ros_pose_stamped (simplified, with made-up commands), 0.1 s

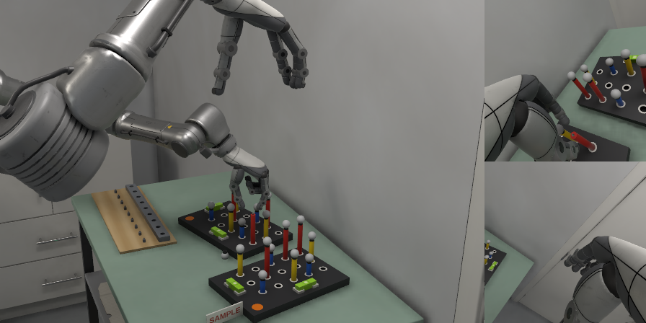R 539 -427 564, 0 0 -100, 100 0 0, 104, tips 9 -10 133, 25 112 135, 7 113 135, -11 113 131. L 741 34 132, 0 0 -100, -90 43 0, 14, tips 15 -29 134, 17 -72 135, 7 -47 79, -11 -44 70. Base. Camera 148 -1282 792, 37 86 -36, 92 -40 0
right_pose: {position: {x: 0.5387, y: -0.4274, z: 0.5637}, orientation: {x: -0.707, y: -0.707, z: 0.001, w: 0.001}}
right_gripper: {position: 0.1037}
right_thumb: {thumb_x: 0.0088, thumb_y: -0.0100, thumb_z: 0.1331}
right_index: {index_x: 0.0249, index_y: 0.1122, index_z: 0.1349}
right_middle: {middle_x: 0.0065, middle_y: 0.1127, middle_z: 0.1353}
right_ring: {ring_x: -0.0114, ring_y: 0.1131, ring_z: 0.1313}
left_pose: {position: {x: 0.7409, y: 0.0336, z: 0.1315}, orientation: {x: 0.533, y: -0.846, z: -0.001, w: 0.001}}
left_gripper: {position: 0.0142}
left_thumb: {thumb_x: 0.0150, thumb_y: -0.0292, thumb_z: 0.1341}
left_index: {index_x: 0.0166, index_y: -0.0723, index_z: 0.1354}
left_middle: {middle_x: 0.0070, middle_y: -0.0468, middle_z: 0.0793}
left_ring: {ring_x: -0.0105, ring_y: -0.0436, ring_z: 0.0705}
base: {forward: 0.0000, left: 0.0000, turn_left: 0.000}

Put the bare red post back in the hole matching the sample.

right_pose: {position: {x: 0.5385, y: -0.4272, z: 0.5639}, orientation: {x: -0.707, y: -0.707, z: 0.001, w: 0.001}}
left_pose: {position: {x: 0.7491, y: 0.0345, z: 0.1274}, orientation: {x: 0.533, y: -0.846, z: 0.003, w: -0.002}}
left_gripper: {position: 0.0139}
left_thumb: {thumb_x: 0.0155, thumb_y: -0.0290, thumb_z: 0.1341}
left_index: {index_x: 0.0169, index_y: -0.0712, index_z: 0.1353}
left_middle: {middle_x: 0.0069, middle_y: -0.0466, middle_z: 0.0792}
left_ring: {ring_x: -0.0106, ring_y: -0.0434, ring_z: 0.0707}
